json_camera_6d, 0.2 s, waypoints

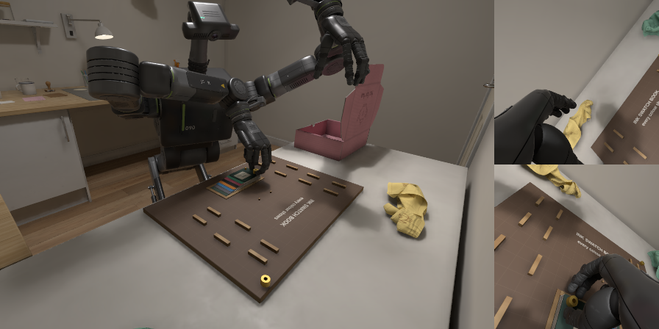R 27 10 734, -5 91 42, 65 35 -67, 19, tips 15 30 124, 24 64 125, 6 64 125, -10 41 64, -22 40 57. L 212 -216 620, -4 91 42, -47 -39 79, 96, tips 15 12 123, 21 -106 124, 4 -106 125, -13 -107 122, -28 -104 102. Camera 1121, 4 -91 -42
{"right": {"position": [0.027, 0.010, 0.734], "rotation": [0.756, -0.236, 0.611, 0.652, 0.348, -0.673], "gripper": 0.019, "thumb": [0.015, 0.030, 0.124], "index": [0.024, 0.064, 0.125], "middle": [0.006, 0.064, 0.125], "ring": [-0.010, 0.041, 0.064], "little": [-0.022, 0.040, 0.057]}, "left": {"position": [0.212, -0.216, 0.620], "rotation": [-0.880, 0.162, -0.446, -0.473, -0.387, 0.792], "gripper": 0.096, "thumb": [0.015, 0.012, 0.123], "index": [0.021, -0.106, 0.124], "middle": [0.004, -0.106, 0.125], "ring": [-0.013, -0.107, 0.122], "little": [-0.028, -0.104, 0.102]}}

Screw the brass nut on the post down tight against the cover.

{"right": {"position": [0.027, 0.011, 0.734], "rotation": [0.373, -0.373, 0.850, 0.927, 0.200, -0.318], "gripper": 0.019, "thumb": [0.015, 0.029, 0.125], "index": [0.024, 0.065, 0.125], "middle": [0.006, 0.064, 0.125], "ring": [-0.010, 0.041, 0.066], "little": [-0.021, 0.040, 0.058]}, "left": {"position": [0.212, -0.215, 0.620], "rotation": [-0.880, 0.163, -0.446, -0.473, -0.387, 0.792], "gripper": 0.096, "thumb": [0.015, 0.012, 0.123], "index": [0.021, -0.106, 0.124], "middle": [0.004, -0.106, 0.125], "ring": [-0.013, -0.107, 0.122], "little": [-0.028, -0.104, 0.102]}}
